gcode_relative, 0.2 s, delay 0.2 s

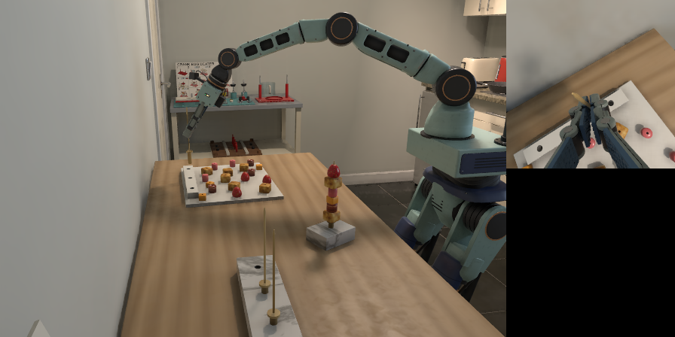R 795 -279 177, 51 -14 -85, -27 -96 0, 3. Base. Camera 794 1160 504, -14 -94 -31, -99 15 -1

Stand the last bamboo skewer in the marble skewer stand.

G91 G1 X-9.8 Y54.1 Z-0.3 A-0.1 B0.1 C1.3 S0.0
